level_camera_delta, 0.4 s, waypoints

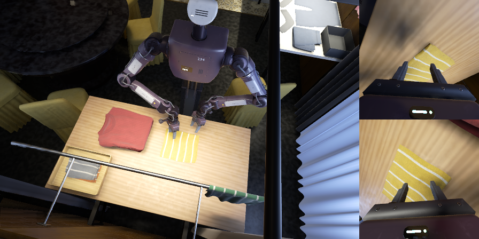R 5 1385 583, -3 93 -37, -41 33 85, 59. L 165 1387 634, -25 90 -37, 43 -23 -87, 59. Base. Camera 2265, 4 89 45, 100 -4 0

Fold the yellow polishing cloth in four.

R512510447515462512504 L476510492519464509504 B500500500
